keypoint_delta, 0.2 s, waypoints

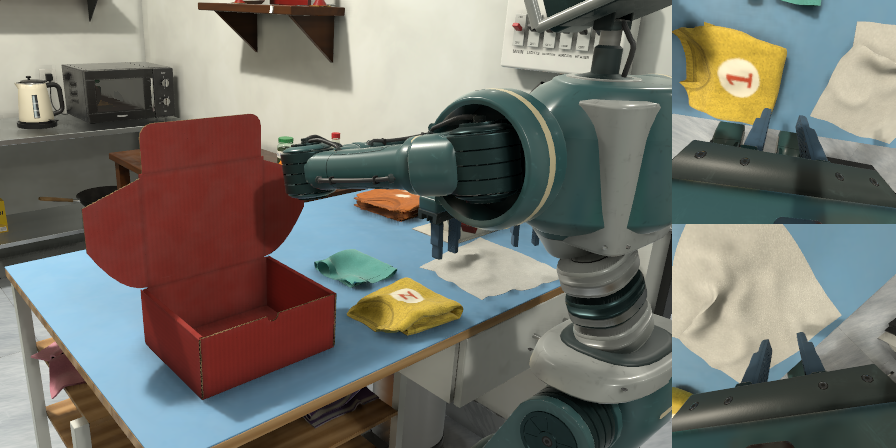R 438 485 1295, 6 100 3, 100 -6 7, 36. L 229 451 1139, 6 100 2, 77 -5 63, 36. Base. Camera 570, 1 33 94, 100 -3 0

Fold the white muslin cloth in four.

R524500506498499488496500504 L518507511500501497500499497 B500500500
